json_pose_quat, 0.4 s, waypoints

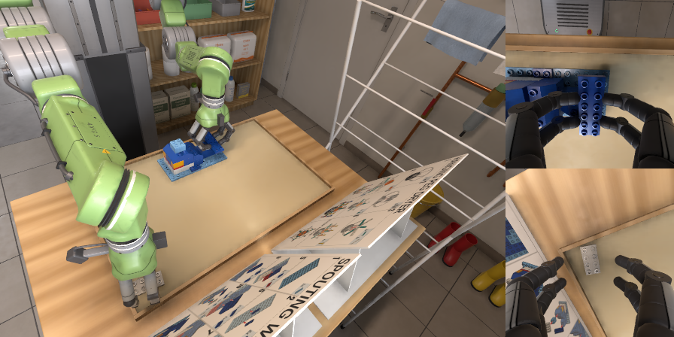R 673 -186 905, 0 0 -100, -94 33 0, 75, tips 19 -46 147, 18 46 147, -18 46 146, -18 -46 147. L 393 141 888, 1 0 -100, -1 100 0, 26, tips 18 22 129, 18 -20 128, -18 -20 128, -18 22 129. Base. Camera 920 -206 1448, -48 51 -71, 61 78 15
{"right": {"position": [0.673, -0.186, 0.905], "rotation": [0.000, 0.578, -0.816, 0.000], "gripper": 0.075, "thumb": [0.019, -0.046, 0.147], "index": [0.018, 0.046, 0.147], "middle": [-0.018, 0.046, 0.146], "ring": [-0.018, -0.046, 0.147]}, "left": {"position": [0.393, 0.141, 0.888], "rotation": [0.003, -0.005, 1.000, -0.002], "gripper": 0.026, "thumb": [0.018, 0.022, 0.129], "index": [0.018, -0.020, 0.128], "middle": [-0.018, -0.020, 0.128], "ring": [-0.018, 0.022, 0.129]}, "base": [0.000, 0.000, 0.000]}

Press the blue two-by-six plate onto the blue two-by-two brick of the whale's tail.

{"right": {"position": [0.672, -0.186, 0.905], "gripper": 0.076}, "left": {"position": [0.392, 0.140, 0.889], "rotation": [0.000, -0.005, 1.000, -0.002], "gripper": 0.011, "thumb": [0.018, 0.016, 0.127], "index": [0.018, -0.009, 0.125], "middle": [-0.018, -0.009, 0.124], "ring": [-0.018, 0.008, 0.123]}}
